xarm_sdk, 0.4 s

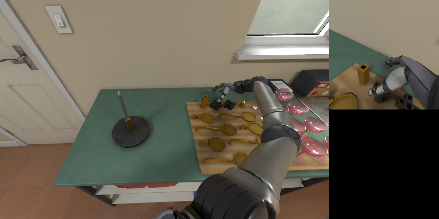R 396 -622 102, 29 50 -81, 86 -51 0, 72, tips 13 -3 105, 20 82 105, 5 82 106, -8 34 55. Base. Head -37 46. Camera 114 -52 576, 56 -41 -72, -60 -80 0
arm.set_servo_cartesian([395.7, -622.2, 101.9, -179.7, -35.7, 59.3])
arm.set_gripper_position(756)
arm.move_thumb(12.7, -2.5, 104.9)
arm.move_index(20.0, 81.9, 105.2)
arm.move_middle(5.0, 81.6, 105.5)
arm.move_ring(-8.2, 33.8, 55.3)
base.move(0.0, 0.0, 0.0)
head.move(-36.7, 46.0)

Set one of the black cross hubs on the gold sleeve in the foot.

arm.set_servo_cartesian([369.1, -660.0, 69.1, -180.0, -35.3, 56.3])
arm.set_gripper_position(760)
arm.move_thumb(12.8, -2.8, 104.9)
arm.move_index(19.9, 82.1, 105.9)
arm.move_middle(4.9, 81.8, 105.5)
arm.move_ring(-8.2, 33.8, 55.4)
base.move(-0.2, -0.1, 0.0)
